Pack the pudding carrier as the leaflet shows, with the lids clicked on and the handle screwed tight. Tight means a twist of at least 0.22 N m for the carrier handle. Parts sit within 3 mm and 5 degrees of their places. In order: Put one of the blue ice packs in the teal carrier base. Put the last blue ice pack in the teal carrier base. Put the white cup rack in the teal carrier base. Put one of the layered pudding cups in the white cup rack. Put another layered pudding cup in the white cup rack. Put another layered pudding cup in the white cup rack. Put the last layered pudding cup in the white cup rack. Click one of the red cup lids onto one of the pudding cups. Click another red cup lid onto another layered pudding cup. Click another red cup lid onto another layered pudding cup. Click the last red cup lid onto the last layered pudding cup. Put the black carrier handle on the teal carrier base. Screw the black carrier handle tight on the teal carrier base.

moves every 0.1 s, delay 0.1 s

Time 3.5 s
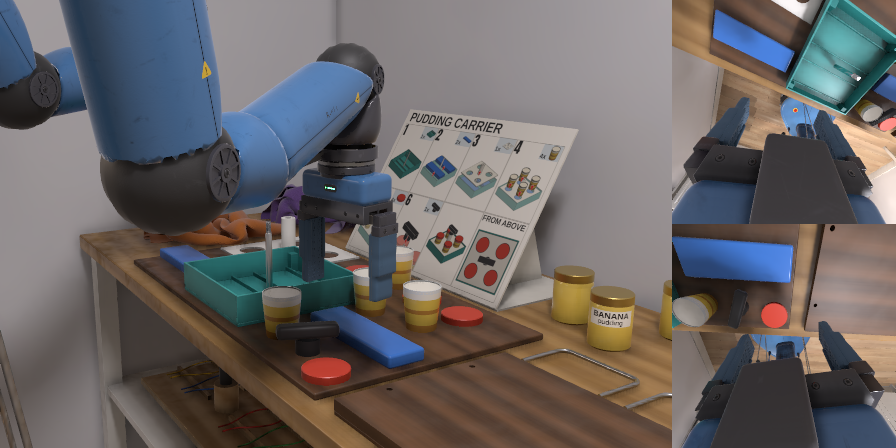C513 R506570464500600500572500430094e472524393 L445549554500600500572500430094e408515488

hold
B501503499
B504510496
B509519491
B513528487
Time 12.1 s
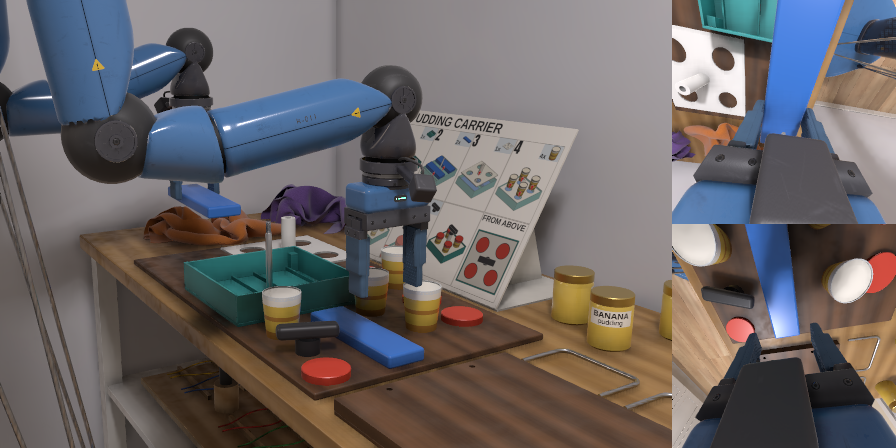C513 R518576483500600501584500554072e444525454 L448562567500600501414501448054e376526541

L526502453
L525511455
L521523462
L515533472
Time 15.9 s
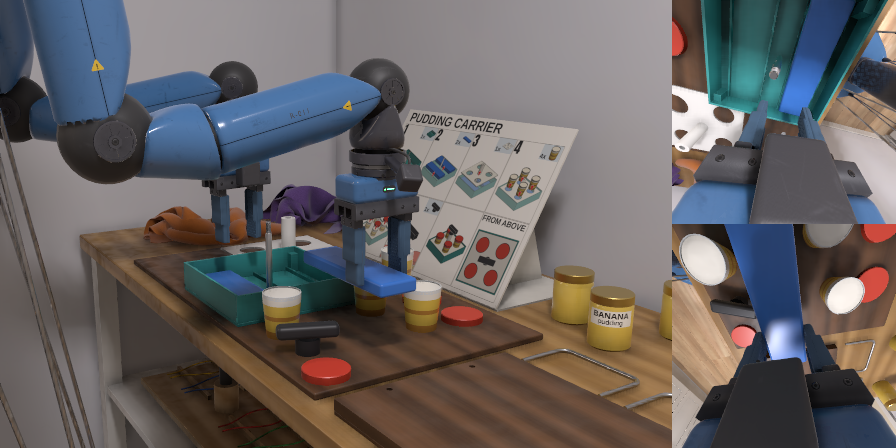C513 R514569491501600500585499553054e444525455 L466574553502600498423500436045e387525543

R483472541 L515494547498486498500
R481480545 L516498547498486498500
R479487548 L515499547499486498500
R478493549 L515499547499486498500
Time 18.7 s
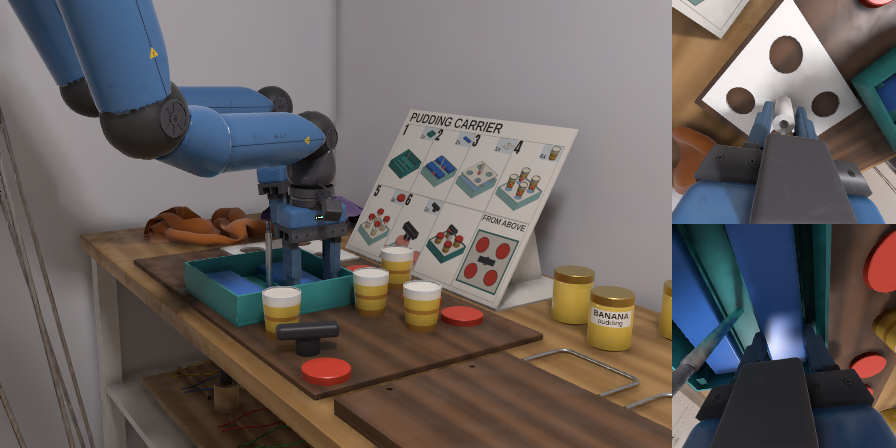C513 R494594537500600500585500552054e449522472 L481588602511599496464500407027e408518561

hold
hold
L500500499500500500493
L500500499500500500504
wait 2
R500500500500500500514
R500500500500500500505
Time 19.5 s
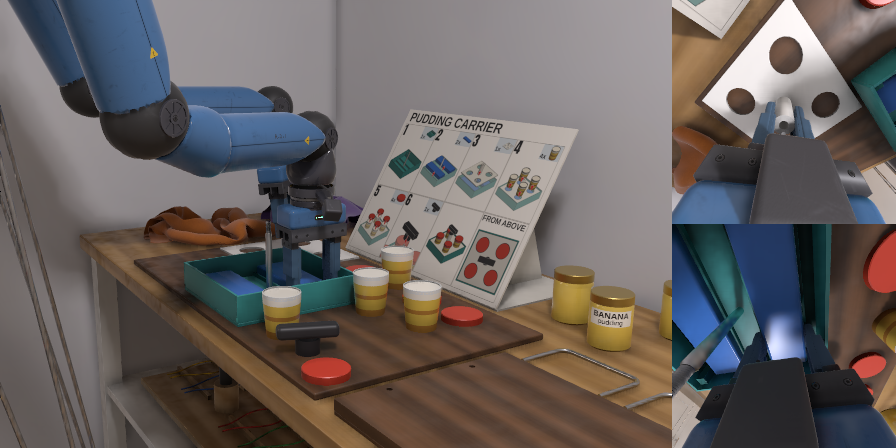C513 R494594537500600500585500552054e449522472 L481588602511599496464500407026e408518561

hold
hold
hold
hold
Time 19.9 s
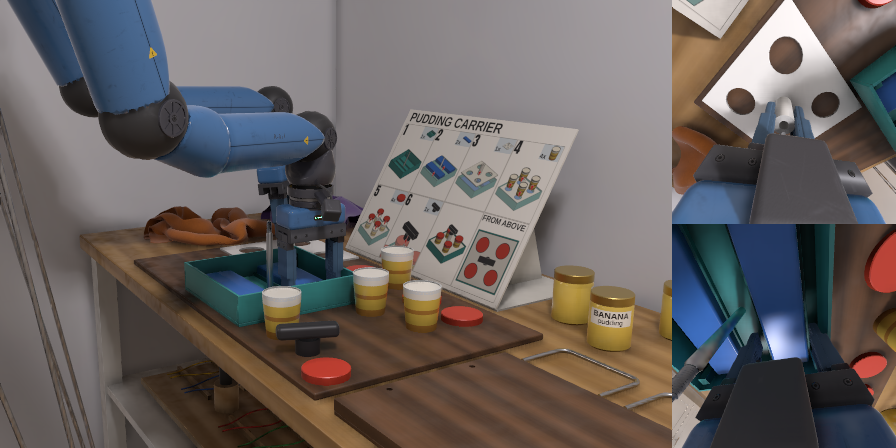C513 R494594537500600500585500552059e449522472 L481588602511599496464500407026e408518561

hold
hold
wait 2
R501487498 L500488500
R502473495 L500474499
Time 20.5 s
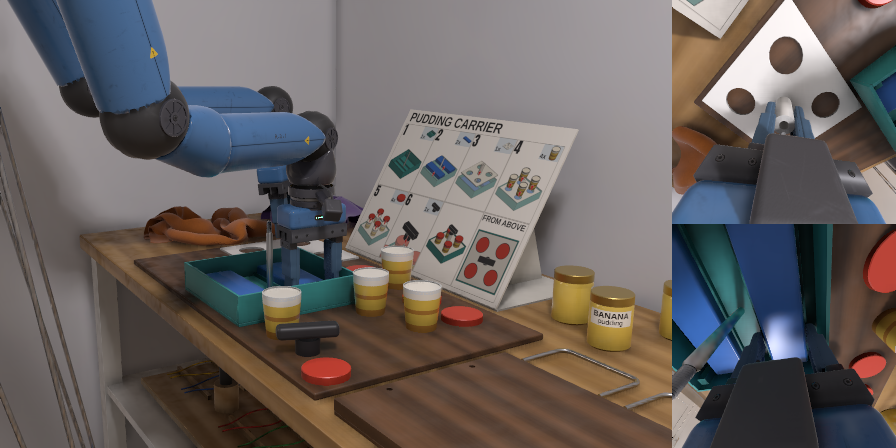C513 R494593537500600500585500552059e449522472 L481588602511599496464500407026e408518561

R504463486 L500461495
R506459475 L499452489
R510464464 L498450480
R513473455 L498455471
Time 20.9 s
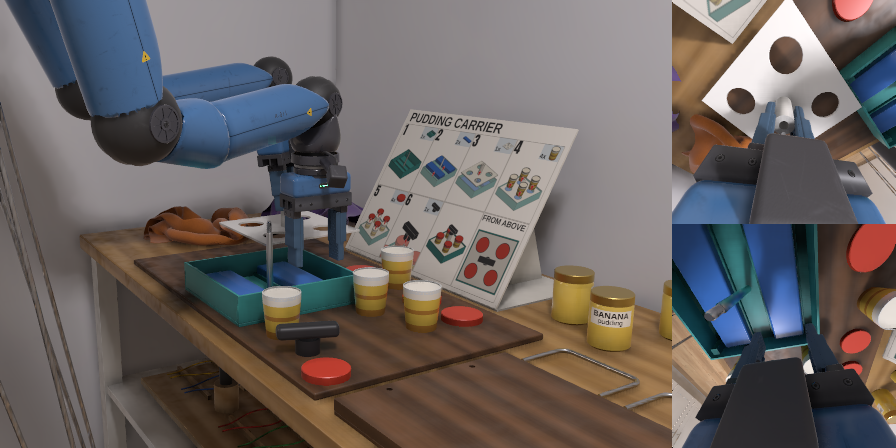C513 R497577529500600501585499552059e446524465 L481570599512599496464501407026e406520559

R515483450 L498464462
R515490450 L498473455
R512496461 L497484450
R507499474 L497492448
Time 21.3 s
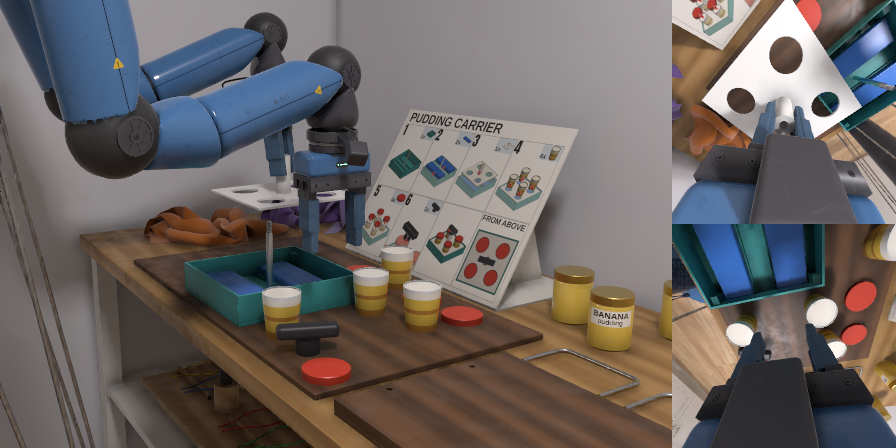C513 R503570508500600501585500552059e442525457 L480555581512599497464501407026e403522552

R503500487 L497497446
L497499446
L497500448
L497500452
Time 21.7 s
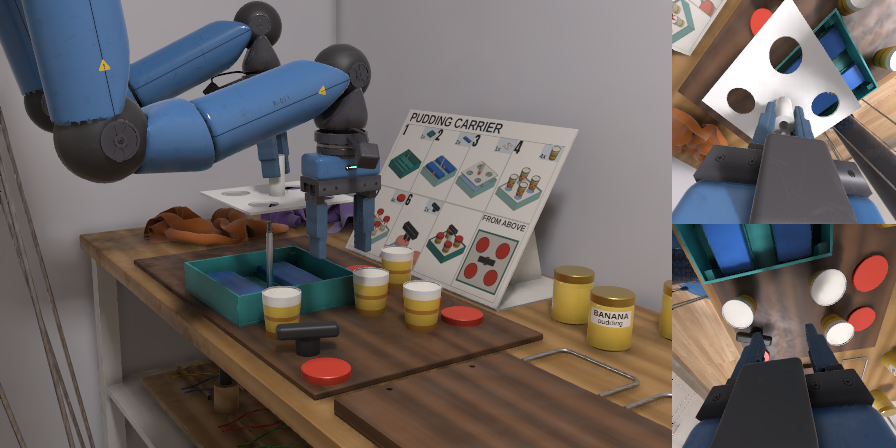C513 R504570504500600500585500552059e442525456 L479554560512599497464501407026e399523546

L497500460
L498502470
L499503482
L499504491
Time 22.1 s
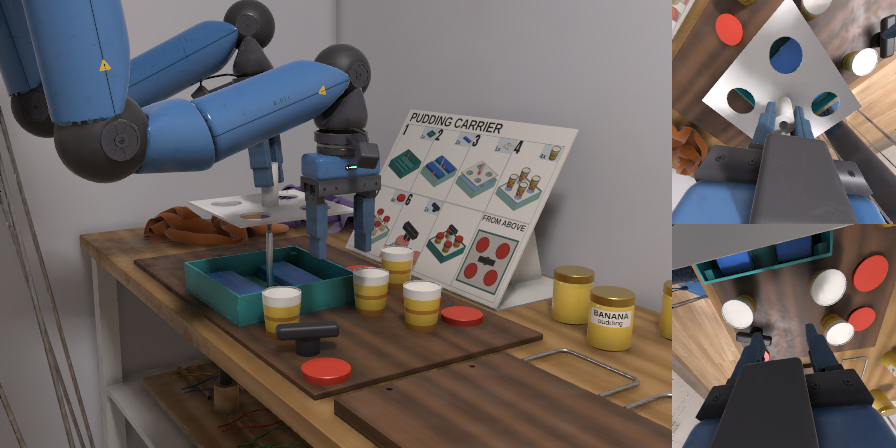C513 R504570504500600500585500552059e442525456 L478555541511599496464501407026e396524542

hold
hold
hold
hold
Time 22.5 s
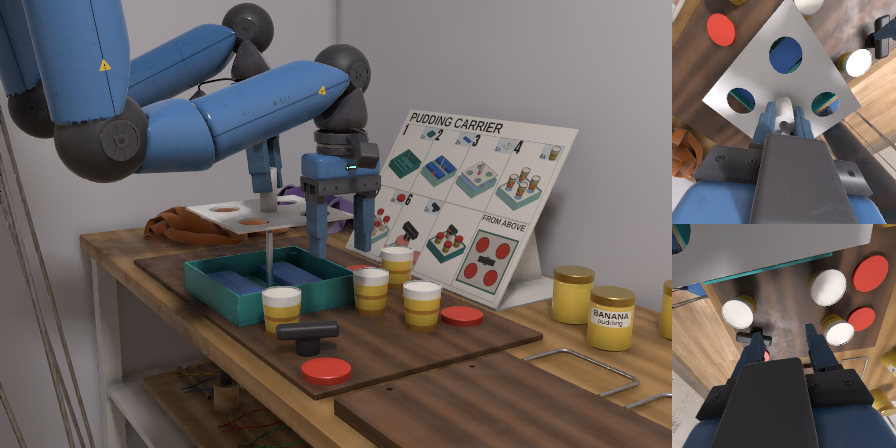C513 R504570504500600500585500552059e442525456 L478556540511599496464500407026e396524542

L500506500
L500512500
R500499500 L499514500
L500516500
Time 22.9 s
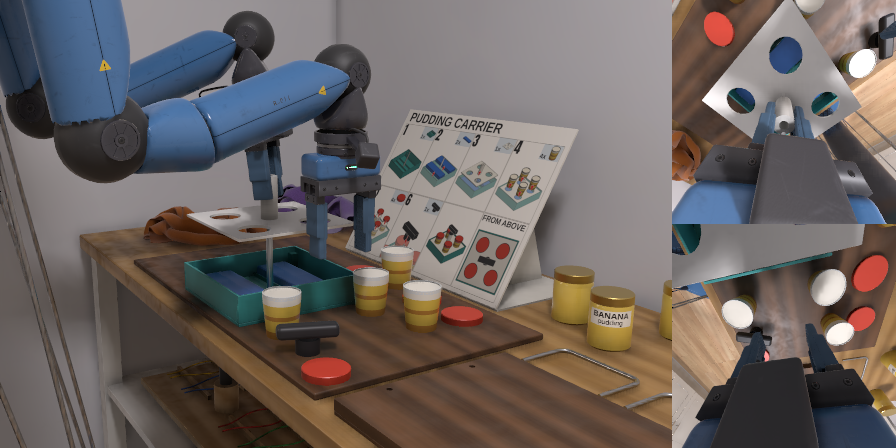C513 R504570504500600500585500552059e442525456 L478560540511599496464500407026e394524542

L500528500
L499538500
L499534500
R500500500 L499524500
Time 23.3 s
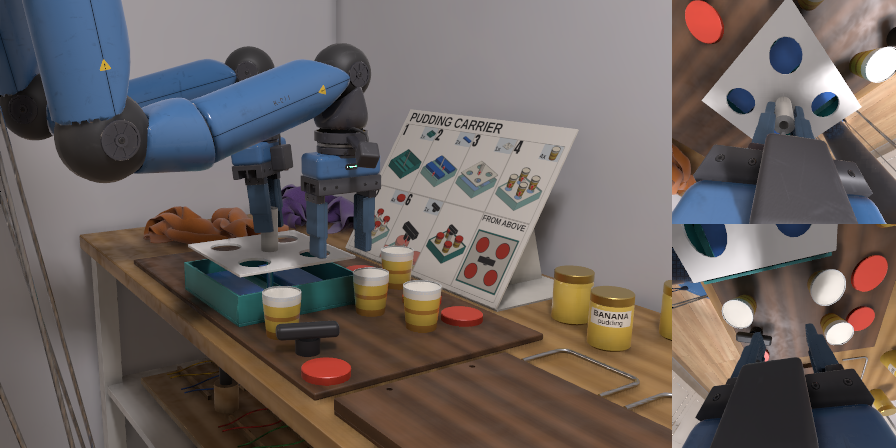C513 R505570504500600500585500552059e442525456 L478573540511599496464500407026e392525542

L500516500
L500510500
L500504500
hold
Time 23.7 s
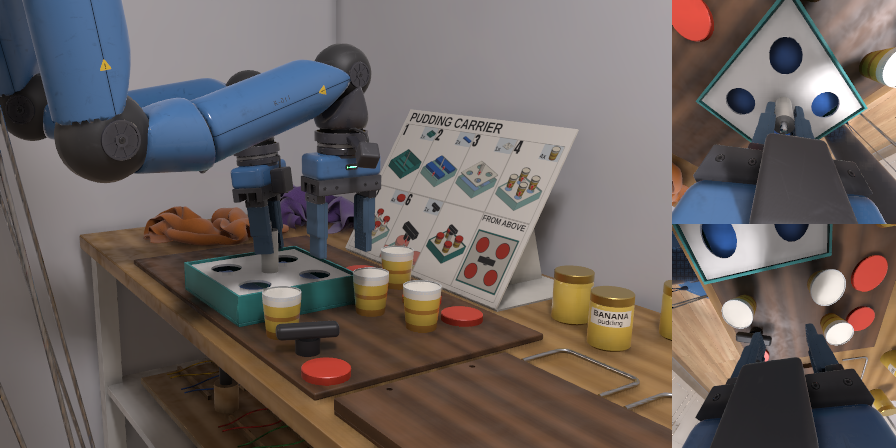C513 R505570504500600500585500552059e442525456 L478579540511599496464500407026e391525542

hold
L500501500500500500520
hold
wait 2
L500500500
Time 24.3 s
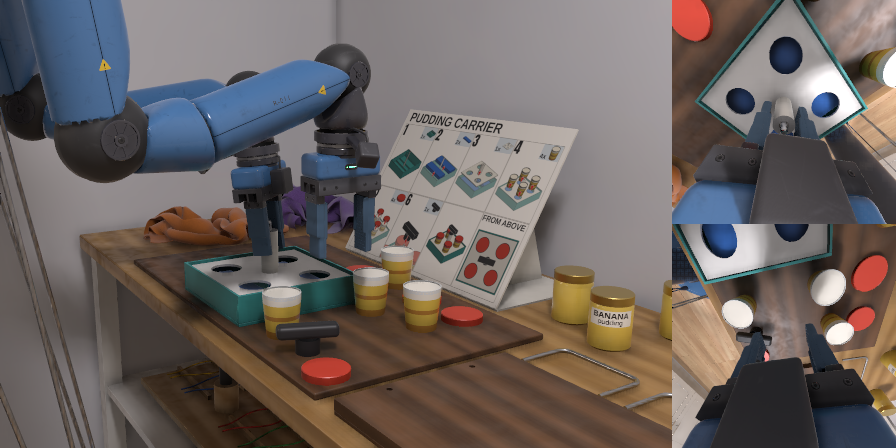C513 R505570504500600500585500552059e442525456 L478580540511599496464500407046e391525542

hold
hold
hold
R490500497500504500509 L499488500
R478500495500508500500 L498476502
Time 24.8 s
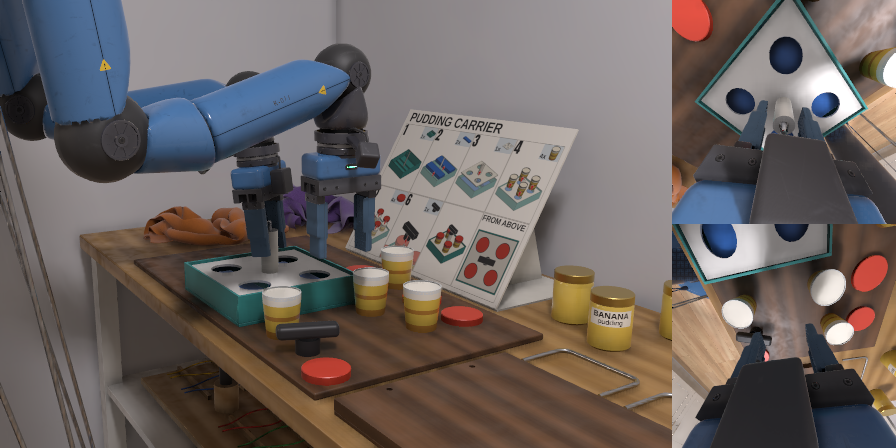C513 R503570503500600500587500550059e440526455 L478577540511599496464500407046e391525542

R467501493500512500500 L492467507
R461504492500515500500 L485464514
R467509492500512500500 L476474523
R477512495500508500500 L469487530
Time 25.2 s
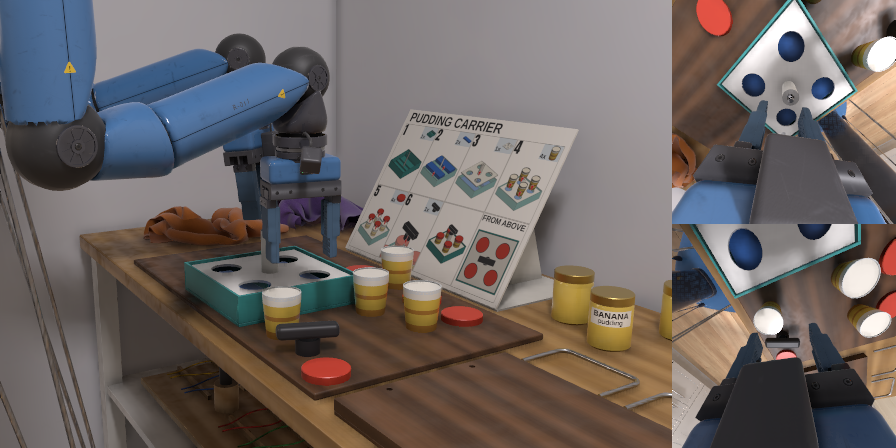C513 R488572500501600500595499533068e430526446 L471564547512599496464500407046e387525542

R488511498500505500500 L466495534
R496509500 L464499536
R500505500 L463501537
L463502537
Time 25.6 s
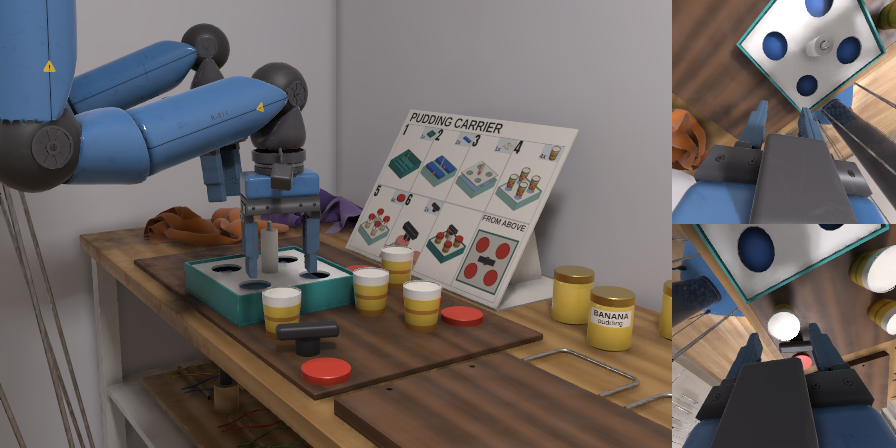C513 R485576499501600500596499528068e428526444 L457562560512599495464500407046e378526542

L465507534
L469513529
L480516519
L490516509
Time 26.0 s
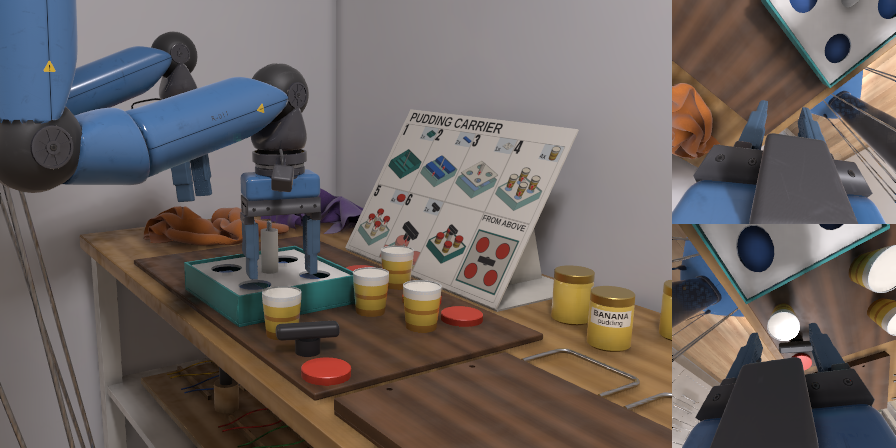C513 R485576499501600500596499528068e428526444 L443567574512599495464500407046e369526536

L497510504
hold
hold
L500500500
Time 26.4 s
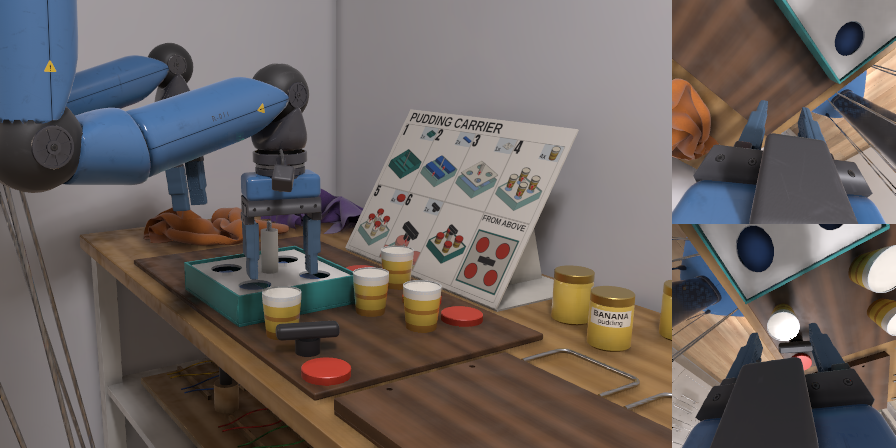C513 R485576499501600500596499528068e428526444 L442570575511599496464500407046e368526536

R499501500
R499507500
R500515500500500501500
R500519500
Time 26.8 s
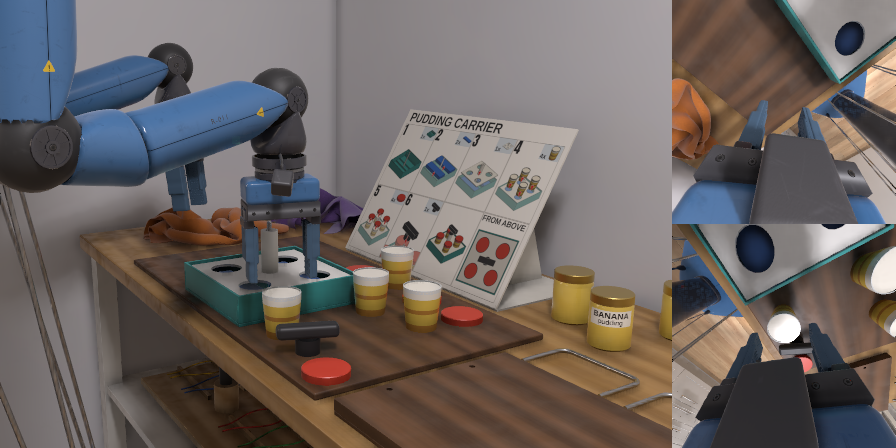C513 R485580499500600500596500528068e428526444 L442570575511599496464500407046e368526536

R500520500
R500515500
R500507500500500500478
R500503500
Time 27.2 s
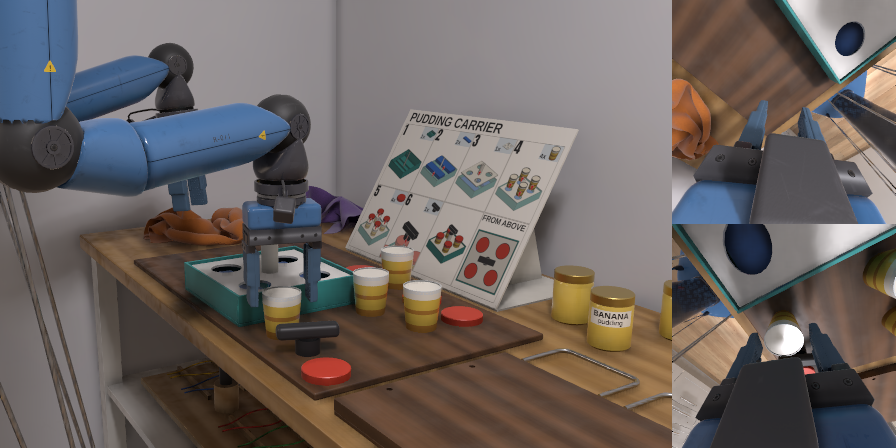C513 R485586499499600500596501528068e428526444 L442570575511599496464500407046e368526536

hold
hold
R500500500
hold
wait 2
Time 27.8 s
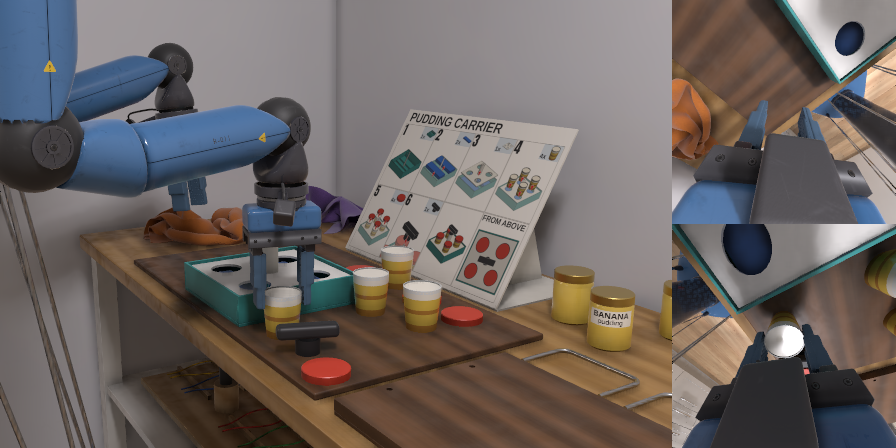C513 R485586499500600500596500528051e428526444 L442570575511599496464500407046e368526536

hold
R500489500
R499476501
R497463506
R494454512500500500500
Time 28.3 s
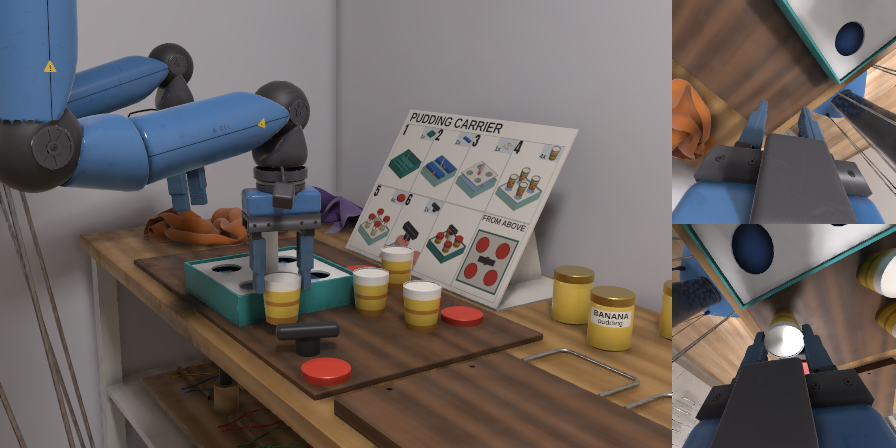C513 R484577500500600500596500528051e428526444 L442570575511599496464500407046e368526536

R489454520
R485460529501500500500
R481470537503500499500
R479478543504500498500
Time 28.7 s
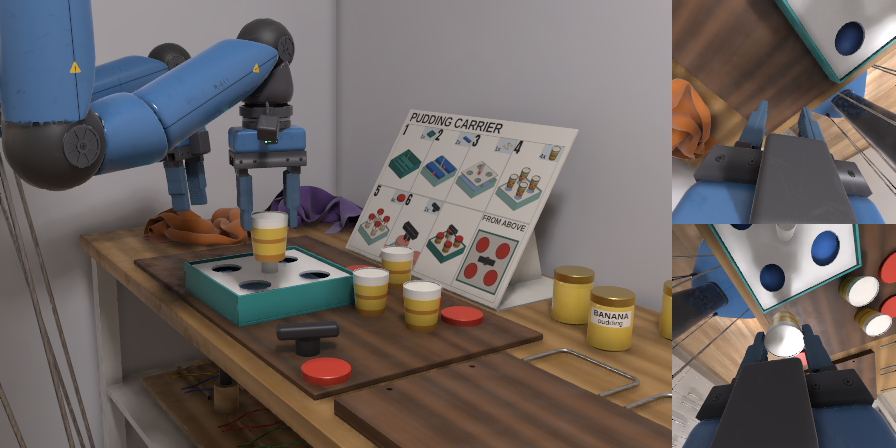C513 R478560512501600502596498528051e433526449 L442570575511599496464500407046e368526536

R477486546504500499500
R476493547
R475499546500500501500
R476505543498500502500
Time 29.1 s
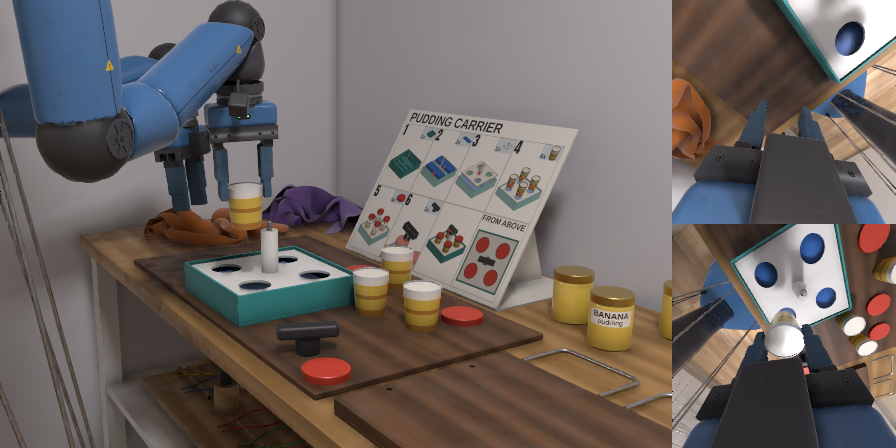C513 R468556532502600504596496528051e438525461 L442570575511599496464500407046e368526536

R481516535497500502500
R486526525497500502500
R492528514
R496525506
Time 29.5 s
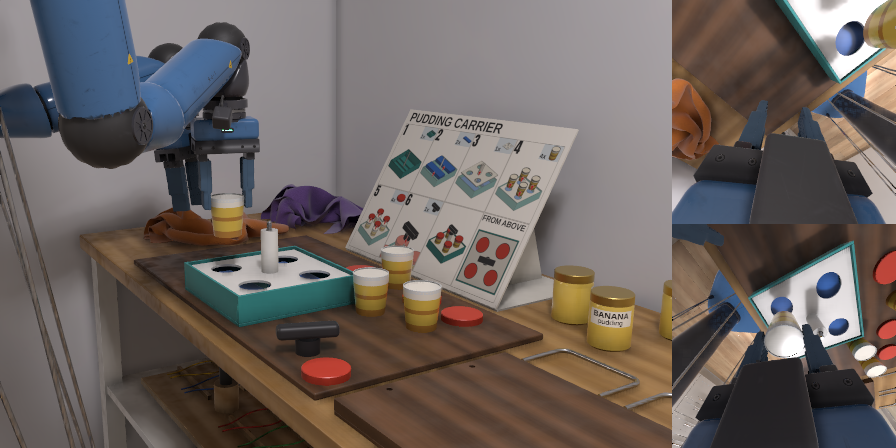C513 R461566544500600500596500529051e439524469 L442570575511599496464500407046e368526536

R499518501
R500510500
R500504500
hold
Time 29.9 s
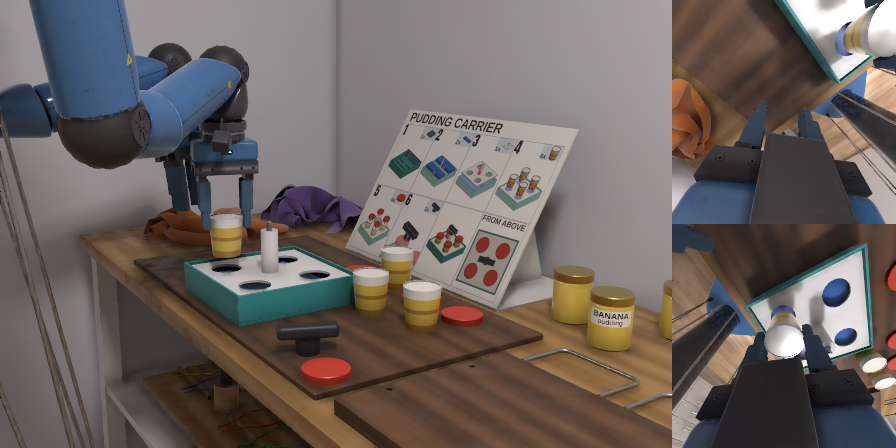C513 R461571544500600500596500528051e439524468 L442570575511599496464500407046e368526536

hold
hold
R499507500
R499514500
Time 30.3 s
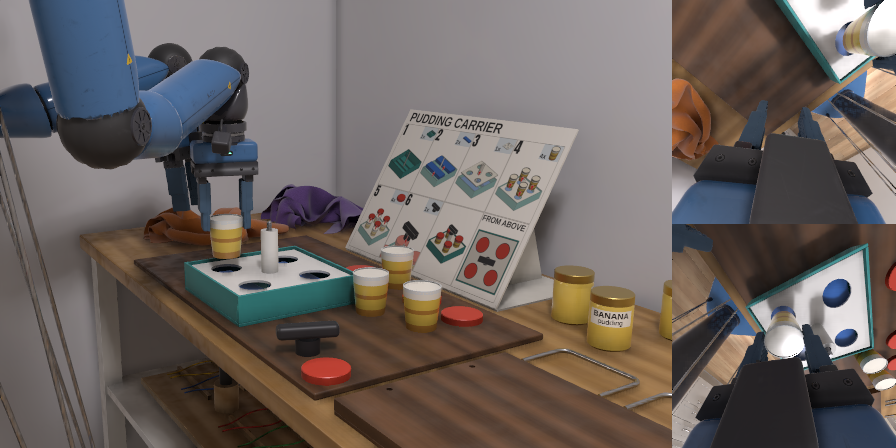C513 R461573545500600500596500528051e439524468 L442570575511599496464500407046e368526536

R500516500
R500515500
R500513500
R500509500500500500515
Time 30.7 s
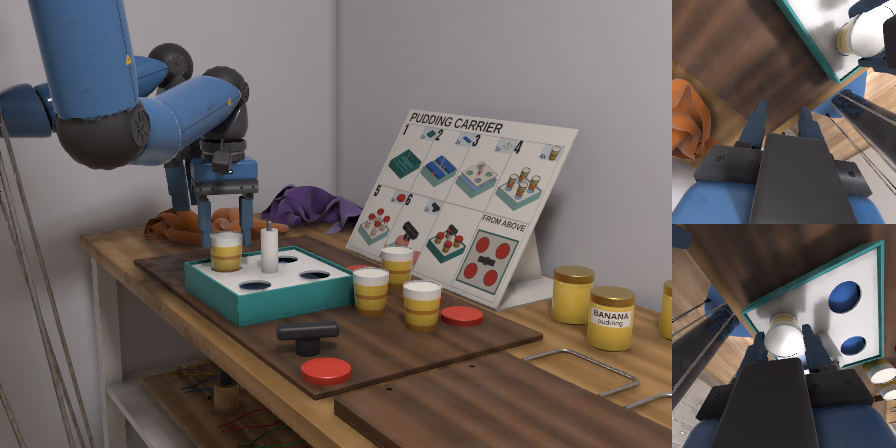C513 R461580545500600500596500528051e438524468 L442570575511599496464500407046e368526536

R500504500
hold
hold
hold
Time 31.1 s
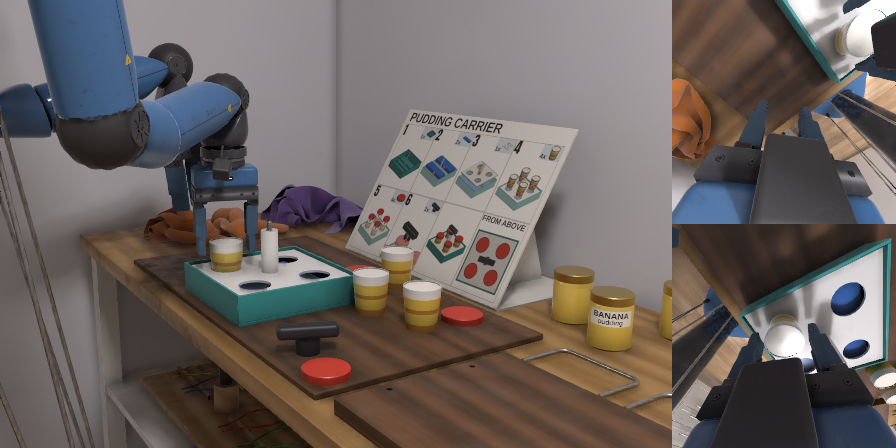C513 R461581545500600500596500528066e438524468 L442570575511599496464500407046e368526536

hold
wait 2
R500489500
R500477499 L502500499500500500522
R502467493 L510500497500499500500
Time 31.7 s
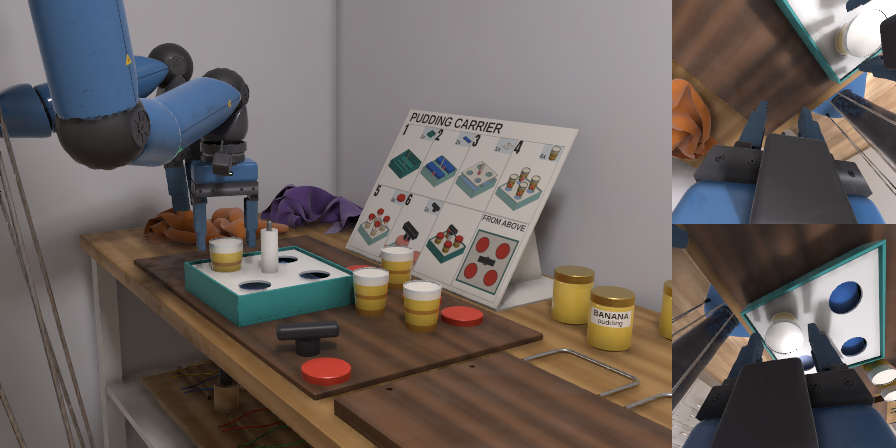C513 R461576545500600500596500528066e438524468 L442570575511599496464500407046e369526536

R505463484 L521499494500497499500
R509472472 L535499491500495498500
R512484462 L546500489499494498500
R514493455 L550500487499494498500
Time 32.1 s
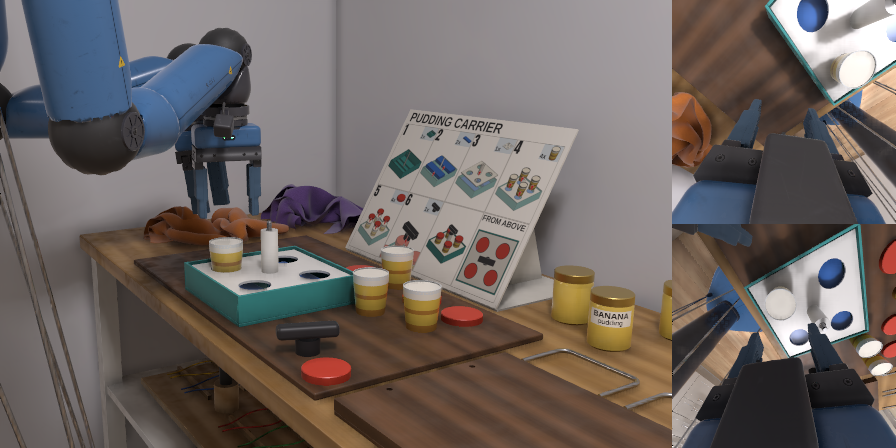C513 R464563533500600501596500528066e437525460 L457570572514599496470500404068e377526541

R515500452 L550499487499494498500
R513507455 L549499487499494498500
R511511462 L549499487500493497500
R507515476 L549499488500493497500
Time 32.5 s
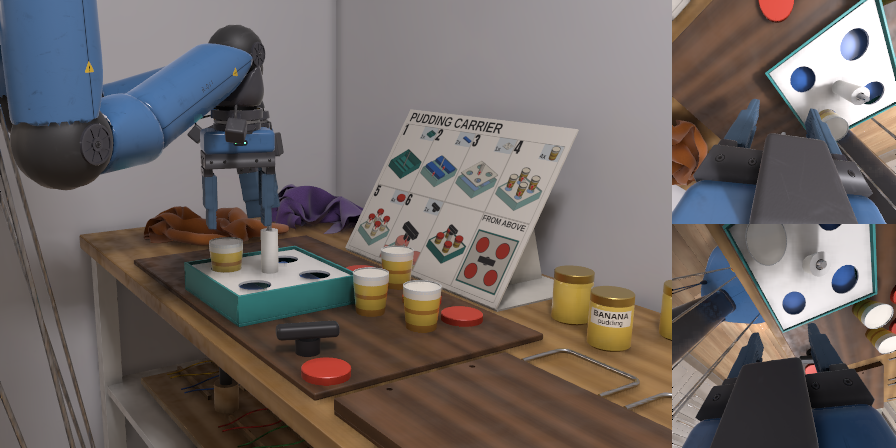C513 R470565514499600501596500528066e432526447 L479570566517599497480501402068e393524546

R503516489 L549499489499494498500
R501510497 L550500489499494498500
L550500488499493497500
R500500500 L549499487500493497500
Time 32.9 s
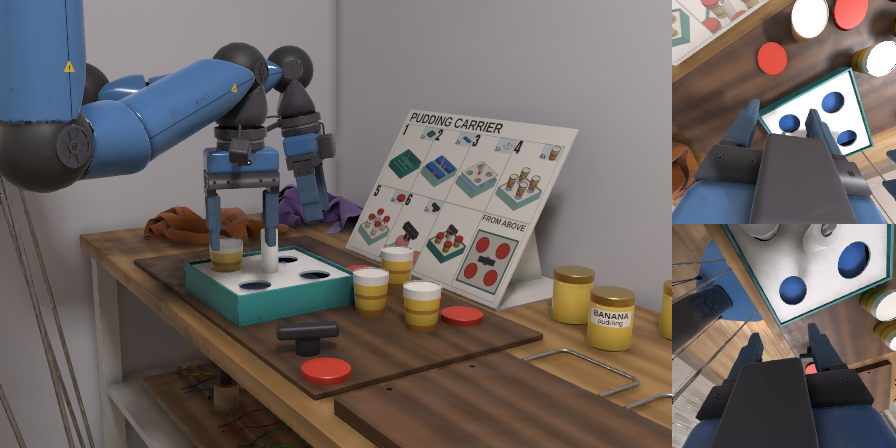C513 R471570511500600500596500528066e430526444 L499570561519598498489500401068e407521547

L549499488500494497500
L546502489500494497500
L541505490500495498500
L531509493500496498500
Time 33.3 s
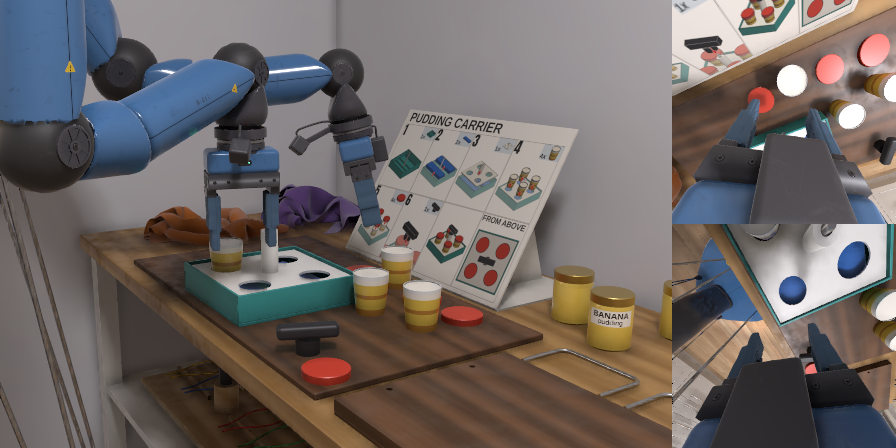C513 R471570511500600500596500528066e430526444 L522571555523597500499500400068e429510547

L520512496500497498500
L509512499
L503508500
hold
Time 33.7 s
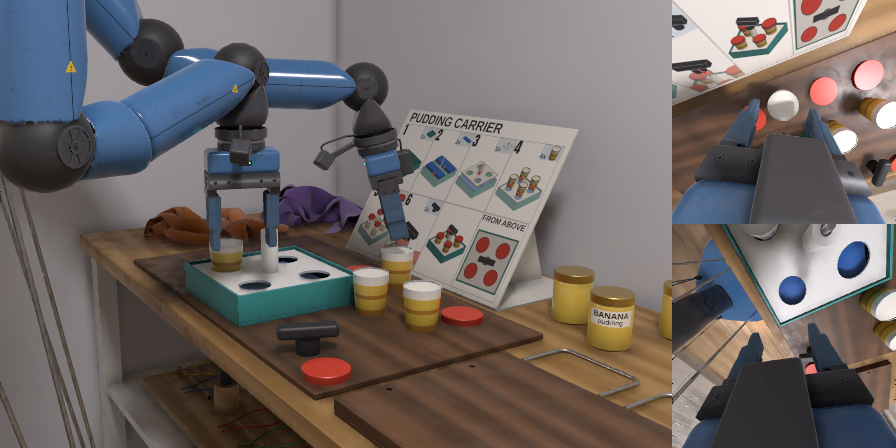C513 R471570511500600500596500528066e430526444 L528576554524597501502500400068e435505547

L500501500
hold
hold
L500507500
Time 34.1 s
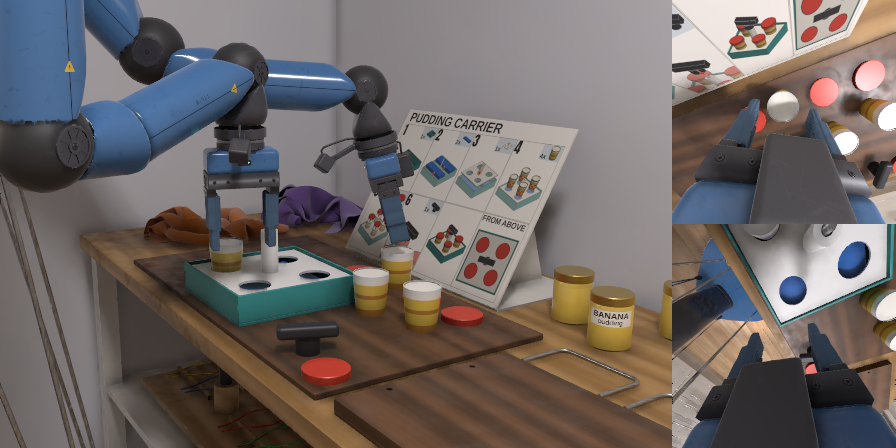C513 R471570511500600500596500528066e430526444 L528576554524597501502500400068e435505547

L499515500500501500500
L499519500
L499519500
L499514500
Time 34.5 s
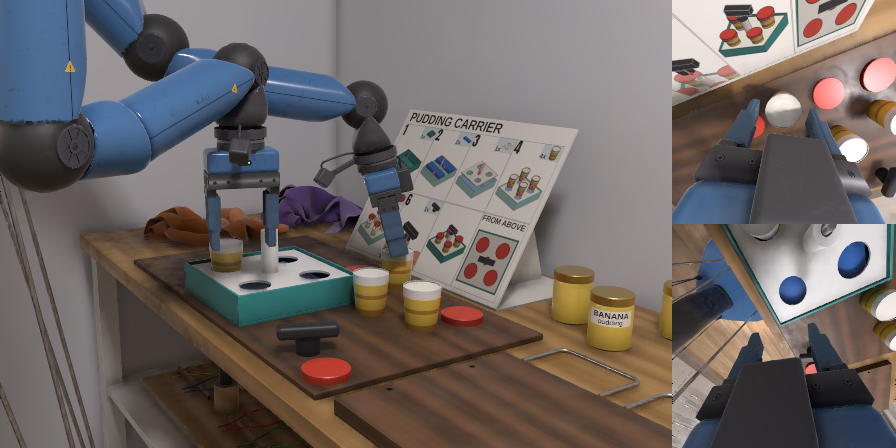C513 R471570511500600500596500528066e430526444 L528584554524597500501500400068e437503547

L500508500500500500479
hold
L500501500
hold
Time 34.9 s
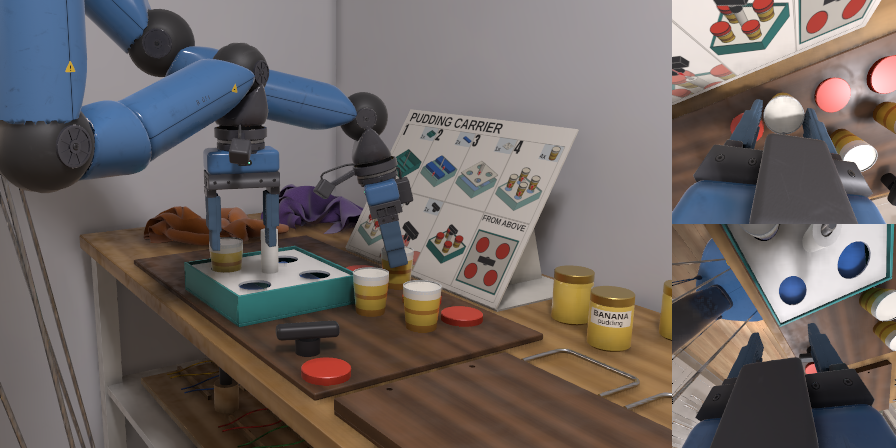C513 R471570511500600500596500528066e430526444 L528586554524597500501500400051e438502547

hold
hold
hold
R512500503500500500505 L499490500
R525500506 L496479500
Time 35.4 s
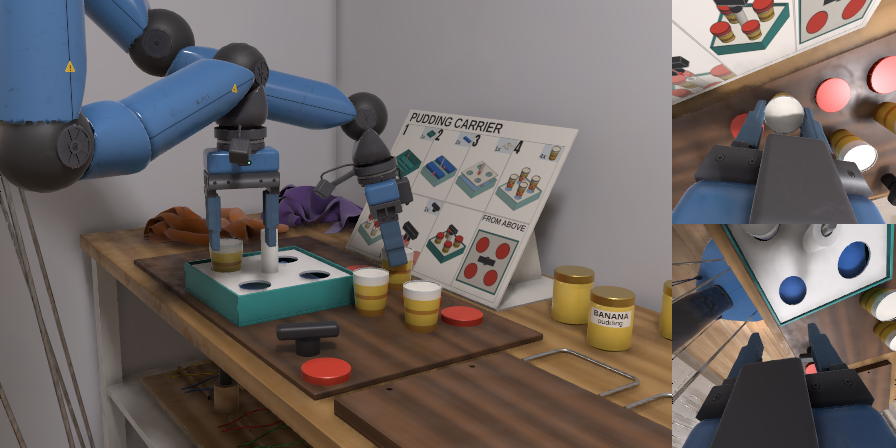C513 R473570512500600500596500529066e431526446 L527585554524597500501500400050e437503547

R536499509 L487473501500499500500
R545499511 L475472503500498500500
R550499512500500499497 L463477504500497500500
R551499512 L455485504500496500500
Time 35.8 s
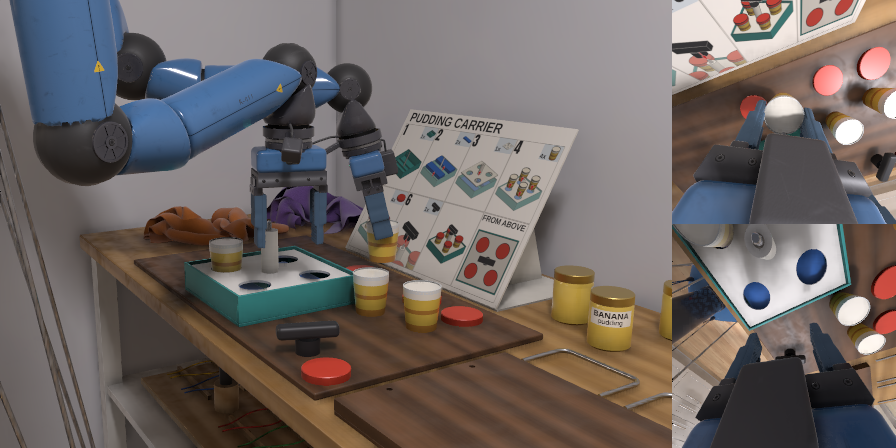C513 R492570516499600500596500529071e440525457 L517573555525597501503500400050e423513546

R549501512 L451493504500495501500
R547504511 L450498504500495501500
R537508509 L453500503500496500500
R525512506 L456500503499496500500
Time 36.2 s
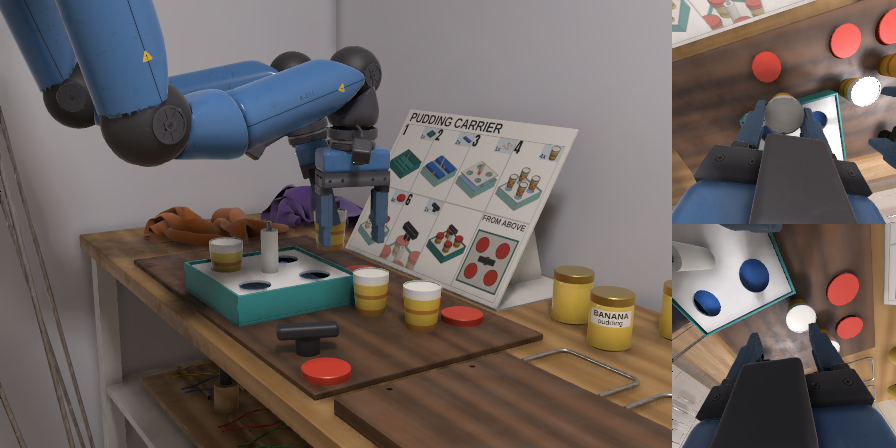C513 R511571521500600500596500529068e451523466 L498571556524597503510500400050e407521545

R514511503 L464500503
R505508501 L473500502500498501500
R501505501 L482500501
R500502500 L490500501500499500500
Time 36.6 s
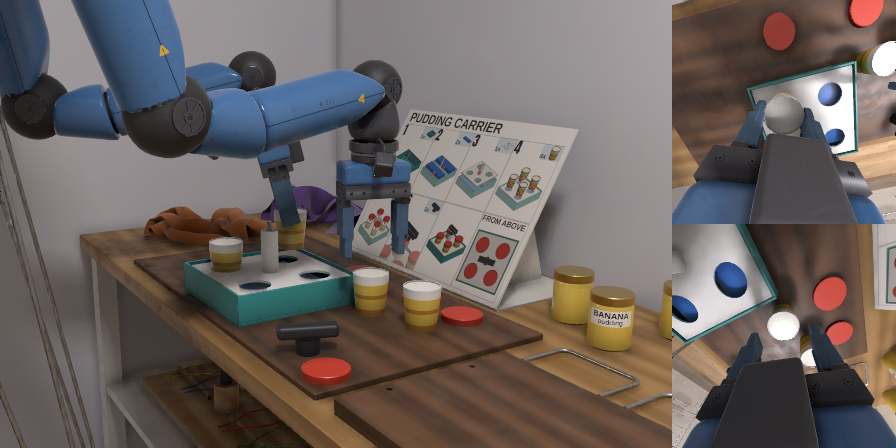C513 R516576522500600500596500529068e456521469 L483571557524597503514500401050e391525543

L495500500
L499500500
hold
hold
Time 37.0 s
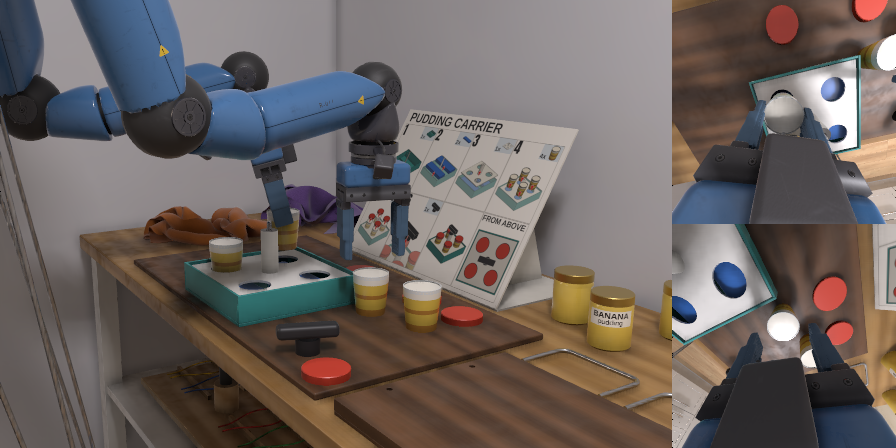C513 R516576522500600500596500529068e456521469 L482571558524597503514500401050e390525543

R499507500 L499507500
R499515500 L499514500
R499519499 L500517500
R500520500 L500516500
